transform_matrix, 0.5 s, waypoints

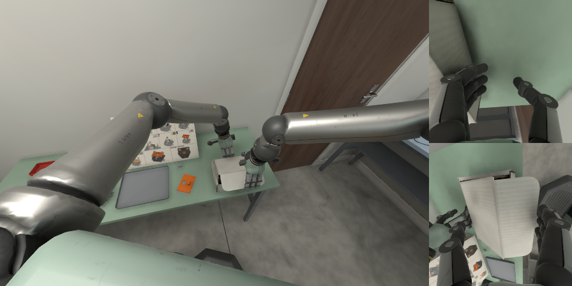R 499 -61 170, 27 9 -96, -90 -33 -28, 126, tips 0 -75 145, 23 74 147, 0 74 146, -23 74 147. L 678 42 62, 13 -20 -97, 95 29 7, 46, tips 0 33 145, 23 -31 147, 0 -31 147, -23 -34 147. Base. Camera 135 15 721, 66 13 -74, 20 -98 0
right matrix: 0.339 -0.903 0.265 0.499 -0.941 -0.326 0.092 -0.061 0.003 -0.281 -0.960 0.170; gripper: 0.126; thumb: 0.000 -0.075 0.145; index: 0.023 0.074 0.147; middle: 0.000 0.074 0.146; ring: -0.023 0.074 0.147
left matrix: -0.269 0.954 0.129 0.678 0.937 0.290 -0.196 0.042 -0.224 0.068 -0.972 0.062; gripper: 0.046; thumb: 0.000 0.033 0.145; index: 0.023 -0.031 0.147; middle: 0.000 -0.031 0.147; ring: -0.023 -0.034 0.147
base: 0.000 0.000 0.000

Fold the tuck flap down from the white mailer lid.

right matrix: 0.338 -0.906 0.256 0.487 -0.941 -0.326 0.090 -0.065 0.002 -0.271 -0.962 0.143; index: 0.023 0.073 0.147
left matrix: -0.256 0.959 0.123 0.678 0.940 0.277 -0.199 0.042 -0.224 0.065 -0.972 0.062; ring: -0.023 -0.031 0.147
